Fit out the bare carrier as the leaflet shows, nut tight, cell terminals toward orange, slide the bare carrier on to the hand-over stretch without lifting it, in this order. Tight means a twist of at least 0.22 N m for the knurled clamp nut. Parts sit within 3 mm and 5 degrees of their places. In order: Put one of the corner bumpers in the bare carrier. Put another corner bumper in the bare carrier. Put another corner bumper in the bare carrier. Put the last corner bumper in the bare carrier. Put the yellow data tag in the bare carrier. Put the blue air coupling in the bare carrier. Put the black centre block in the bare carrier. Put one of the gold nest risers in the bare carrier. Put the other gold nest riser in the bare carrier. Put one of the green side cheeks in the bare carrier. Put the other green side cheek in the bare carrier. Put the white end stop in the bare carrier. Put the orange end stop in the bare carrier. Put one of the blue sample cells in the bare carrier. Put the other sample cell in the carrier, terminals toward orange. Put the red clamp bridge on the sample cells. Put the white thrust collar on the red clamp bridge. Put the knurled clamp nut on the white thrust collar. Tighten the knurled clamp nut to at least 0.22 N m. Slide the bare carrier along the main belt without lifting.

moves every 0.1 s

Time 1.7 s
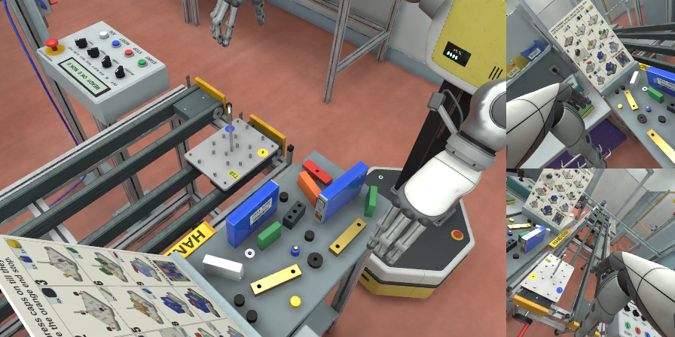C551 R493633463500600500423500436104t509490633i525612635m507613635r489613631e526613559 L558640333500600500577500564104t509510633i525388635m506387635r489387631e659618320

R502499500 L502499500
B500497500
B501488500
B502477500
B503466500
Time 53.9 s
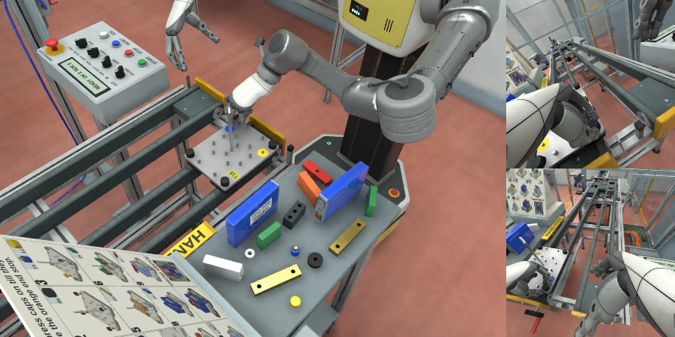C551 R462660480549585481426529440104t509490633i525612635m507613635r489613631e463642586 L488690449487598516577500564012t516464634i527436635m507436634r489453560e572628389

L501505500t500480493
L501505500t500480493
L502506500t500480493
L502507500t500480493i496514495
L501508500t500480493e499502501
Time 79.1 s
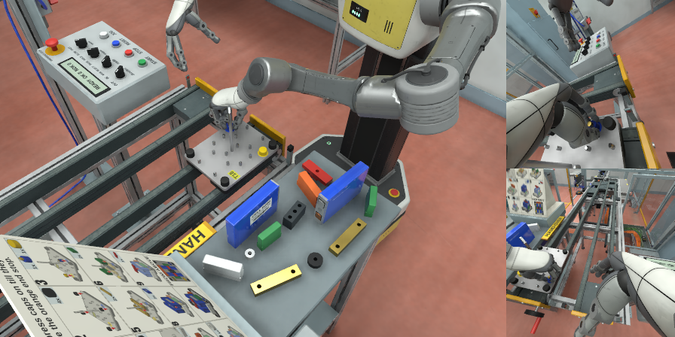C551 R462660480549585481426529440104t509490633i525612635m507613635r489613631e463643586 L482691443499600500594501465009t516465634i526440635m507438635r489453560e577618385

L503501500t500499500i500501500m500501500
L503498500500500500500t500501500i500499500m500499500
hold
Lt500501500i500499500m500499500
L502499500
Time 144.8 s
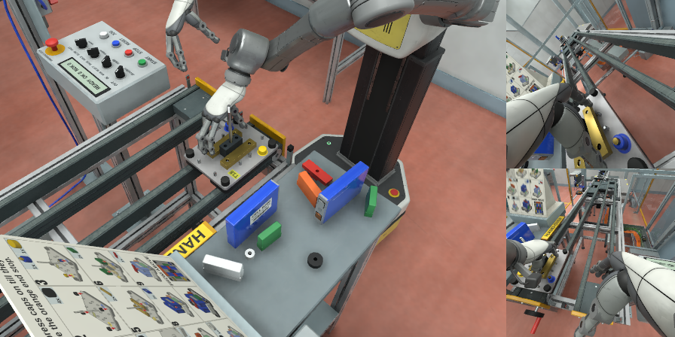C551 R462660480549585481426530440104t509490633i525612635m507613635r489613631e463643586 L479687430511599490572499570104t508513632i525392636m507378631r489386631e554583415

L504462493t500501499i499489495m500503502r499496498e514475499
L506455488500500501500i500496498m500504502e519471497
L510459480501501501500i501499499e524476490
L515474468502501501500m500502501e528487480
L518492458502501501500e528499473
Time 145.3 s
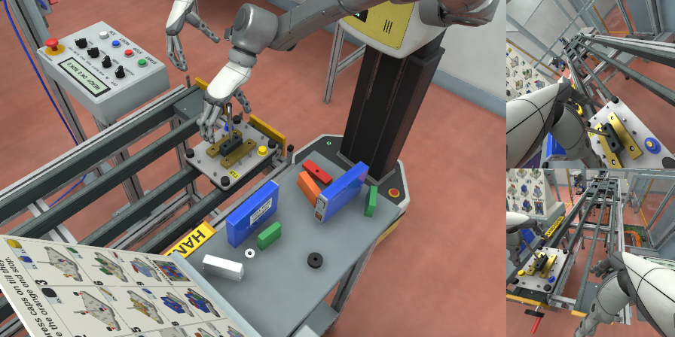C551 R462660480549585481426529440104t509490633i525612635m507613635r489613631e463643586 L482668421510599491572499569104t508514631i525387635m507383633r489382629e566570409

L520508455502501502500e525510470
L519518459i500496498e521516472
L517523466501501501500e516520476
L514522472501501501500e513520480
L511518478501500502500e510517484
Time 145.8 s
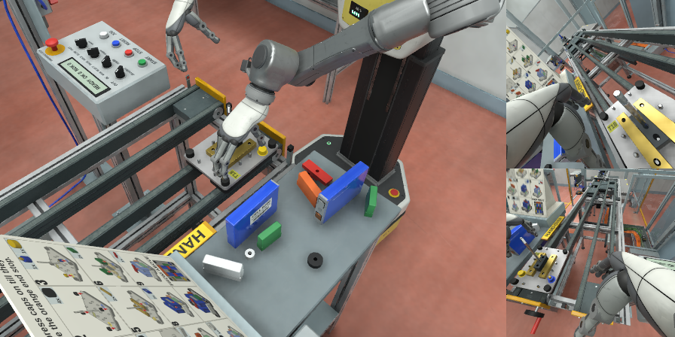C551 R462660480549585481426529440104t509490633i525612635m507613635r489613631e463643586 L490677401508600494574498567104t508514631i524388635m507383633r488382629e578577395

L508514484e506513489
L506509489501500501500
L505505493
hold
L502500499
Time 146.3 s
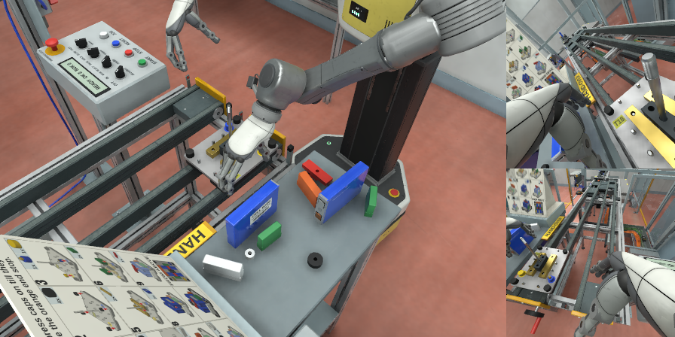C551 R462660480549585481426529440104t509490633i525612635m507613635r489613631e463643586 L493682395506600495574499568104t508514631i524388635m507383633r488382629e581581391

L501499500
hold
Lm500501500
Li498497498m499513501r500508501
Lt500498501i495498499m498545489r499538498
Lt500497502i493499499m499562465r500568472
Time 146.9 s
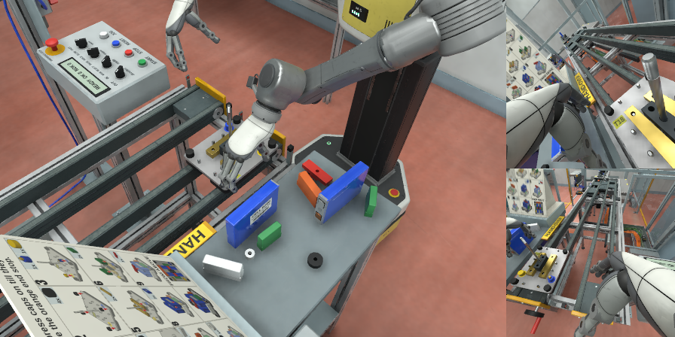C551 R462660480549585481426529440104t509490633i525612635m507613635r489613631e463643586 L493682395506600495574499568095t508513631i521389635m505415629r488408630e580581391

Lt500497502i494499499m501552450r501561450
Lm501525464r503533447
Lm501506484
Lm501502493
Li500497499m501500495r500500497
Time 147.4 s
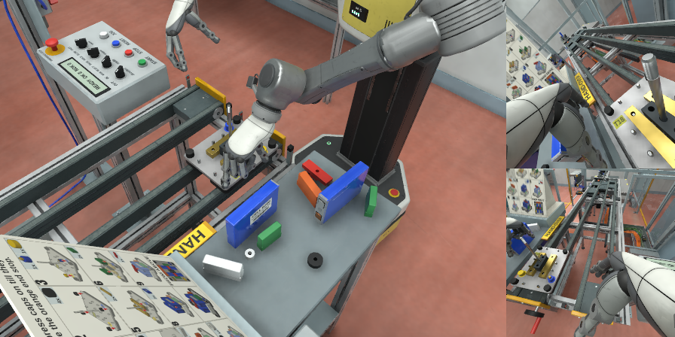C551 R462660480549585481426529440104t509490633i525612635m507613635r489613631e463643586 L493682395506600495574499568073t509511633i516391635m507453583r489456572e580581391

L503497497t501494501i500502500
L505492492500501501500t501490501i500505500
L508485485500501502500t502488501i500508500
L511479478t502489500i500506499
L514475470501501501500t501491500
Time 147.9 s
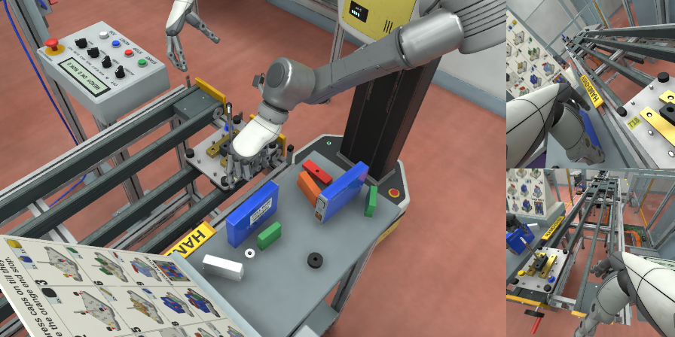C551 R462660480549585481426529440104t509490633i525612635m507613635r489613631e463643586 L496675387504600495574500567053t511496634i516402636m507453581r489456572e587578389

L517473463502501502500t501496500i500500499e534496488
L520480457502501502500t501497500i500503500e536503485
L522494452502501502500i500502500m500500499e531508486
L520508455502501502500t500491500i500510501m500500498r500500498
L516521464502501502500t500499500i500501500m500501500r500500499
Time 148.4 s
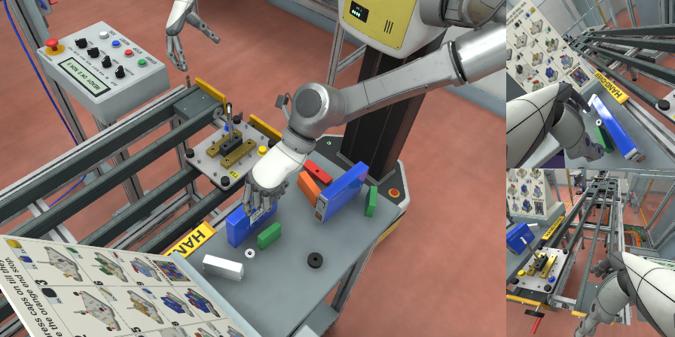C551 R462660480549585481426529440104t509490633i525612635m507613635r489613631e463643586 L505671364501600499576500565043t512489634i516408636m507453579r489456571e604580382

L511526476t500497500i500503500
L506526489t499504500i500498499r500500501
L502521498
L501516501
L501509501i500499500
